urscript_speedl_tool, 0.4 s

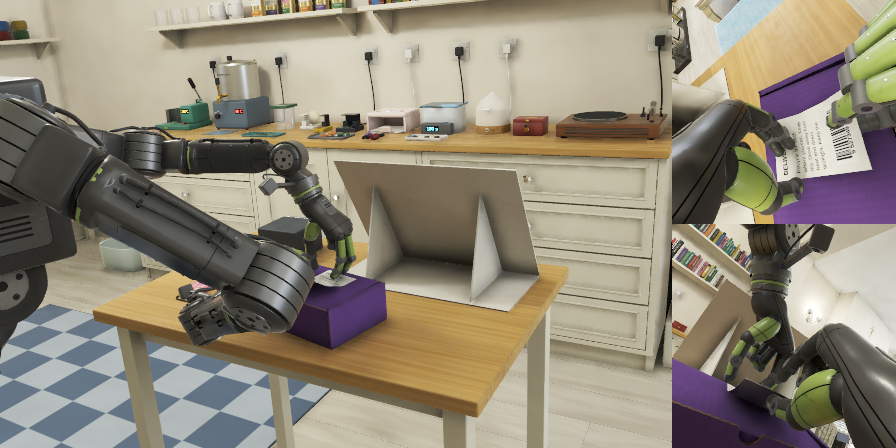R -97 420 1092, 60 46 66, 38 -88 27, 6, tips 15 32 125, 15 62 125, 7 43 74, -9 40 66, -21 39 60. L -55 440 1164, -16 98 9, -87 -19 45, 31, tips 15 -24 124, 24 -70 126, 7 -70 125, -10 -40 66, -21 -39 59. Base. Camera 1335, -2 29 96, 100 8 0

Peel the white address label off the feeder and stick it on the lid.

speedl(in_tool([-0.043, 0.048, -0.041, 0.03, -0.02, 0.00]), a=5) # right
rq_move(232) # right
set_thumb([-0.001, -0.006, 0.000]) # right
set_index([-0.002, 0.003, 0.001]) # right
set_middle([0.000, 0.000, 0.000]) # right
set_ring([0.000, 0.000, 0.000]) # right
set_little([0.000, 0.000, 0.000]) # right
speedl(in_tool([-0.001, 0.000, 0.001, 0.00, 0.00, 0.00]), a=5) # left
rq_move(167) # left
set_thumb([0.000, 0.000, 0.000]) # left
set_index([0.000, 0.000, 0.000]) # left
set_middle([0.000, 0.000, 0.000]) # left
set_ring([0.000, 0.000, 0.000]) # left
set_little([0.000, 0.000, 0.000]) # left
set_base([0.000, 0.000, 0.000])
